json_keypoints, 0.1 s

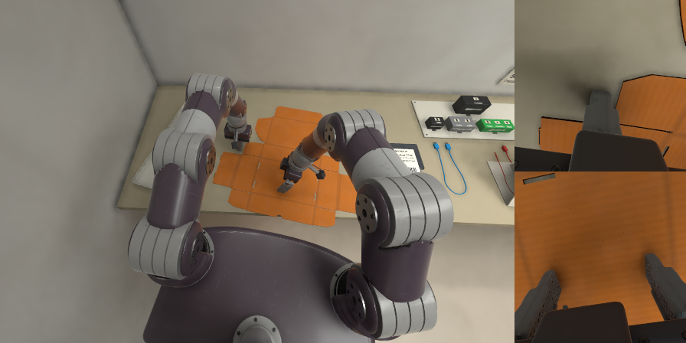R 433 4 18, 0 26 -96, 100 -1 0, 93. L 539 207 12, -1 0 -100, -1 -100 0, 0. Base. Camera 3 15 826, 47 10 -88, 22 -98 0
{"right": {"points": [432.0, -27.3, 133.8, 376.0, 4.7, 17.9, 489.2, 3.8, 18.2]}, "left": {"points": [540.5, 207.1, 132.1, 539.3, 196.8, 12.1, 539.5, 216.8, 12.1]}, "base": [0.0, 0.0, 0.000]}

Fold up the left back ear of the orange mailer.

{"right": {"points": [430.7, -27.1, 127.2, 374.3, 4.6, 11.2, 488.3, 4.0, 11.6]}, "left": {"points": [541.2, 202.6, 128.2, 540.1, 191.9, 8.3, 540.2, 212.4, 8.2]}, "base": [0.0, -0.1, 0.000]}
